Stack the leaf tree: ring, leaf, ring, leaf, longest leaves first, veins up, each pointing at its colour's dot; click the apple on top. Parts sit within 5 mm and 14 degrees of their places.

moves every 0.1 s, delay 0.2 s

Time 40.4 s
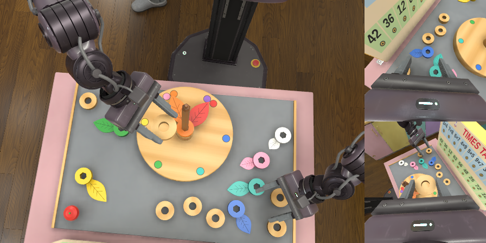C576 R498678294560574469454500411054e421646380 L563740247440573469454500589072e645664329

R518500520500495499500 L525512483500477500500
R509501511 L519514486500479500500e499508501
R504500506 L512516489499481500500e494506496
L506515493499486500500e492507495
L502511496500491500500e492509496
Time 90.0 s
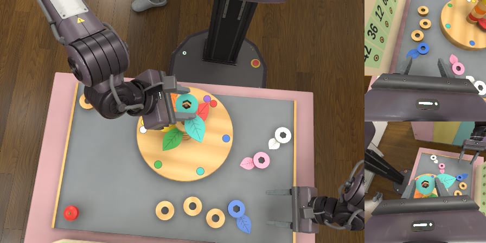C576 R506684305566574515522500402049e430634367 L556742247432574503505500600068e622663317

R501528502 L488515501
R501535502 L495510502
R501540501 L499504502
R501540501e501514493 L500501502
R500537501e502512493
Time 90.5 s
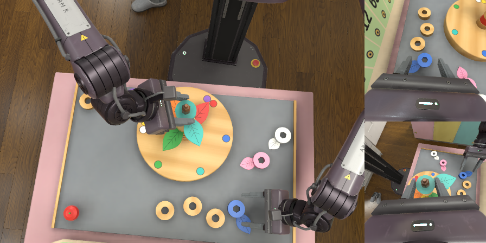C576 R506700305566574515522500402049e429642366 L546750247432574503504500600068e614668316

R500530501e501510494
R501522501e502509494
R501514501e501504495
R501508502500500500523
R501504502
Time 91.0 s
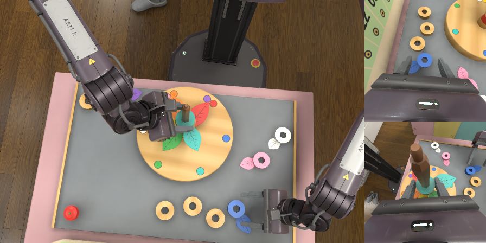C576 R506717305566574515522500402049e429647364 L546750247432574503504500600068e614668316

R500503501
hold
hold
hold
hold
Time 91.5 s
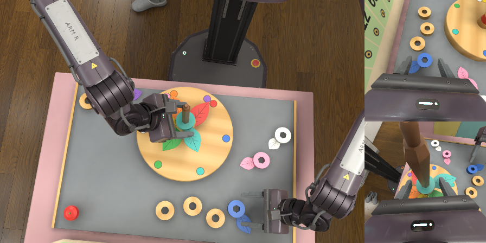C576 R506719305566574515522500402072e429647364 L546750247432574503504500600068e614668316

hold
hold
R501499501 L501499502
L502499502
R501498501
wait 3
R497498500
R490496498500501500500
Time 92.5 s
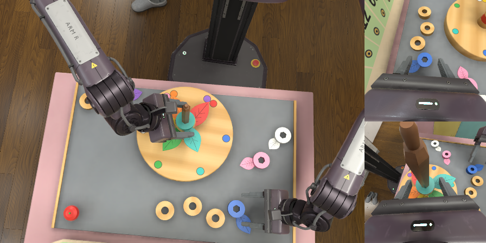C576 R506719305566574515522500402072e429647364 L546750247432574503504500600068e614668316

R475492493500504500500
R460491486500507500500
R453497475500513500500
R453506465500519500500
R464517456500523500500
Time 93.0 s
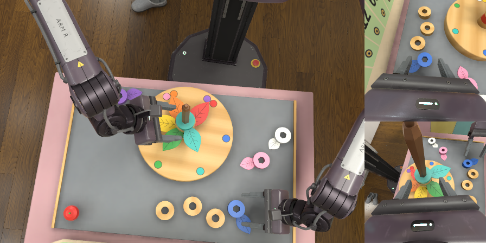C576 R493716299567573509513500401072e427646368 L546750247432574503504500600068e614668316

R477523449499524500500
R493528445499524501500
R506530444500524501500
R514532446500524500500e522523472
R517534450499523500500
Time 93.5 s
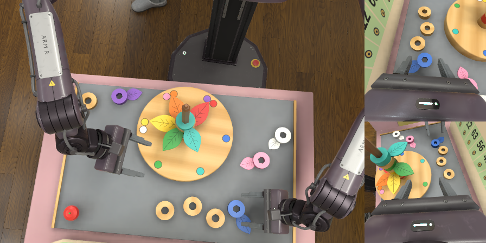C576 R479727272565574481471500404072e431656361 L546750247433574503504500600068e614668316

R517535459499521500500
R515533470499518500500
R511527481499514501500
R508520490499510500500
R505512496499506500500
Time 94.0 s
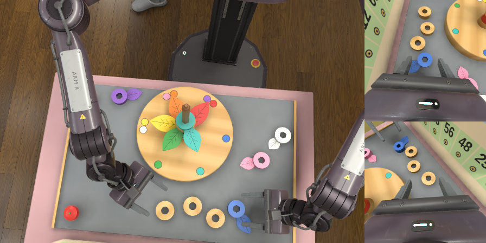C576 R486746250553574458438501422072e441668351 L546750247432574503504500600068e615668316

R504505500
hold
hold
hold
hold
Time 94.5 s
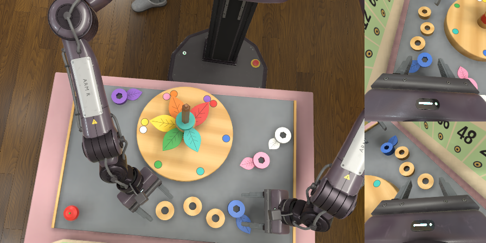C576 R487751248550573454432500426072e442671351 L546750247432574503504500600068e615668316

R503505499
R505511497
R507516496
R508517495
R507516496
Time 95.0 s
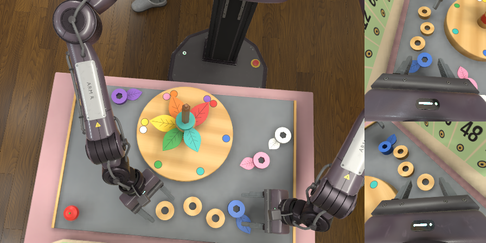C576 R490756246550573454432500426072e446674349 L546750247432574503504500600068e614668316

R504511498500500500460
R502506500500501500460
R501503501500501500460
R500500502500500500460
R500499502500500500460
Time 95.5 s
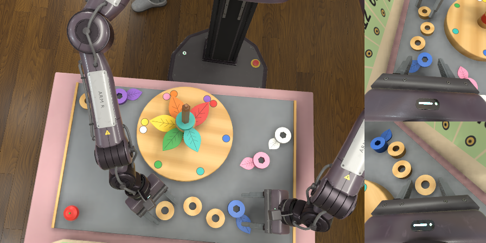C576 R491761244550573454432500427055e451677347 L546750247432574503504500600068e615668316

R500499502500500500490
R500499502500500500490
R500499502500500500490
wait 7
R501494502
R501486502500499500500
R501470505500497500500
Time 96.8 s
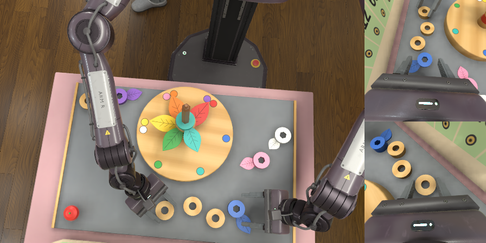C576 R491761244550574454432500427054e450677347 L546750247432574503504500600068e615668316

R502456509500496500500
R504445514500493500500e483469506
R506440519500490500500
R506440523500489500500
R507441526500488500500
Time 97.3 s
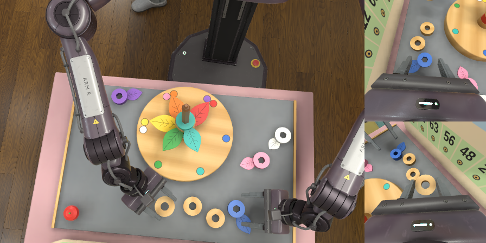C576 R492737249554573459440500420054e440663351 L546750247432574503504500600068e615668316

R508442528501487500500
R508442529501487500500
R509443531500487500500e495473508
R510443534500487500500e494472510
R510445537501487500500e497473509
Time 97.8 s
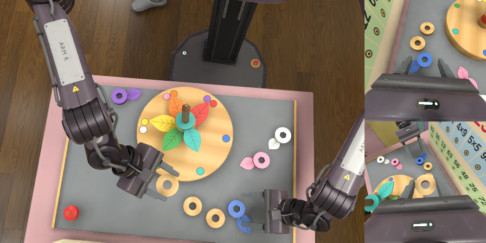C576 R496705264562574472460499409054e433649358 L546750247432574503504500600068e614668316

R511449540501487499500
R513455545500487499500
R513465549500487500500
R513478550501488500500
R512490547501489500500
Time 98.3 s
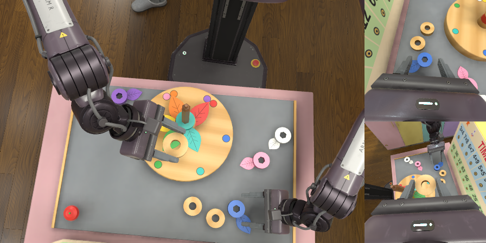C576 R502680287566574487482499402054e428639368 L546750247432574503504500600068e614668316

R510497537501492500500
R508500526500494499500
R505501515e499499504
R502500507
R501499504500499500500
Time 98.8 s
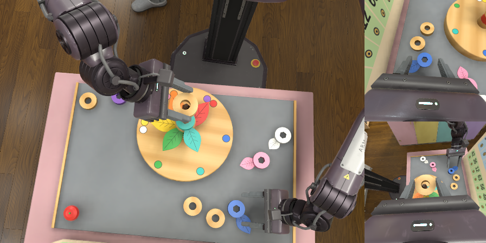C576 R506678304568573496495500400054e424640375 L546750247432574503504500600068e614668316

R501499502
hold
hold
R501501501 L498504502
R502503501 L495510503
R502506501 L491516503
